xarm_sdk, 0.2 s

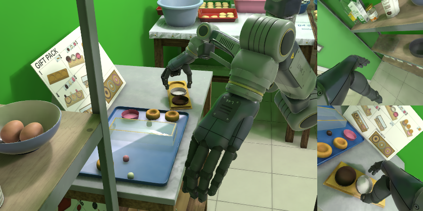R 258 -546 46, 0 0 -100, 88 -48 0, 68, tips 15 5 125, 24 88 125, 6 88 125, -10 41 62, -22 40 56. L 593 207 303, 0 0 -100, -94 -34 0, 96, tips 15 12 123, 21 -106 124, 4 -106 125, -13 -107 122, -28 -104 102. Base. Camera 881 632 726, -36 -79 -50, -90 43 -4
right.set_servo_cartesian([257.5, -546.2, 45.7, 180.0, 0.0, 61.6])
right.set_gripper_position(603)
right.move_thumb(15.0, 4.9, 124.6)
right.move_index(23.8, 88.2, 125.4)
right.move_middle(5.8, 87.6, 125.3)
right.move_ring(-9.7, 41.0, 61.7)
right.move_little(-21.6, 39.6, 56.0)
left.set_servo_cartesian([593.0, 207.3, 302.8, 179.9, 0.2, -70.2])
left.set_gripper_position(850)
left.move_thumb(15.1, 12.0, 123.1)
left.move_index(21.1, -105.7, 124.2)
left.move_middle(4.0, -106.2, 125.3)
left.move_ring(-12.5, -106.9, 121.5)
left.move_little(-28.1, -104.4, 102.2)
base.move(0.0, 0.0, 0.0)

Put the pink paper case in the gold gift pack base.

right.set_servo_cartesian([287.6, -536.7, 66.0, 180.0, 0.0, 60.1])
right.set_gripper_position(636)
right.move_thumb(15.0, 3.9, 124.6)
right.move_index(23.8, 89.2, 125.4)
right.move_middle(5.8, 90.5, 125.3)
right.move_ring(-9.7, 41.1, 63.2)
right.move_little(-20.6, 38.5, 58.1)
left.set_servo_cartesian([592.9, 207.4, 302.9, 179.9, 0.2, -70.2])
base.move(0.1, 0.0, 0.0)
